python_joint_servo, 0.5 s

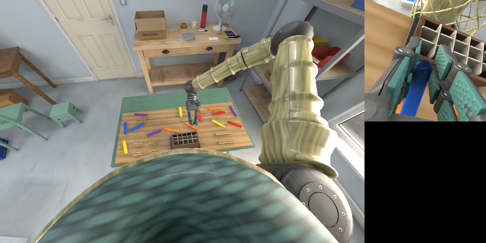R joints 105 38 39 105 -44 -73 40, 533 -212 156, -70 10 -71, 6 99 8, 21. Torso joints 834. Base. Head -15 57. Camera 118 -19 850, 53 -14 -83, -26 -97 0
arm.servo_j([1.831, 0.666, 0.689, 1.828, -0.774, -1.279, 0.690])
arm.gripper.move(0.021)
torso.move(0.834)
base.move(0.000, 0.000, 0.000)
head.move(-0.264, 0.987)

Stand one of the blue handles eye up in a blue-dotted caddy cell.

arm.servo_j([1.644, 0.447, 0.807, 1.559, -0.267, -1.743, 0.749])
arm.gripper.move(0.000)
torso.move(0.832)
